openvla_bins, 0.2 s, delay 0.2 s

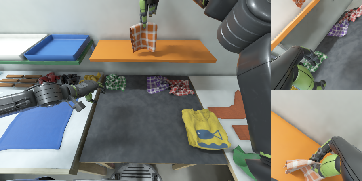R 37 -306 483, -1 66 75, 1 -75 66, 0, tips 13 36 125, 25 49 125, 7 53 126, -10 43 56, -22 42 51. L -190 30 542, 13 47 87, -49 79 -36, 45, tips 15 -16 124, 23 -77 125, 7 -76 125, -10 -40 66, -21 -39 60. Base. Camera 610, 0 -66 -75

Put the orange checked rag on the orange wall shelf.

127 133 133 128 136 137 0 128 128 128 128 128 128 128 128 128 128 128 128 128 128 128 128 128 128 128 128 128 120 128 128 128 128 128 128 128 128 128 128 128 128 128 128 128 128 128 128
